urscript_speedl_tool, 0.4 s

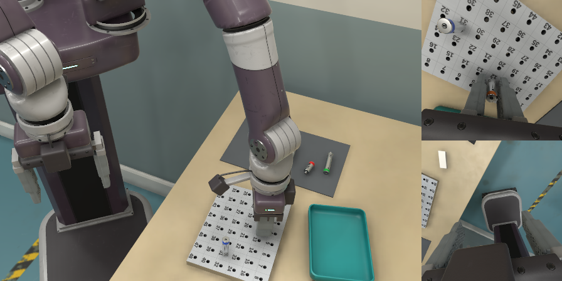R -222 514 436, 0 100 0, -96 0 -29, 94. L 93 688 483, 0 100 1, 3 -1 100, 22. Camera 722, -1 70 72, 100 1 0

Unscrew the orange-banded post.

speedl(in_tool([0.000, 0.000, 0.000, 0.00, 0.00, 0.00]), a=5) # right
rq_move(0) # right
speedl(in_tool([0.001, -0.001, -0.001, 0.00, 0.00, 2.07]), a=5) # left
rq_move(196) # left
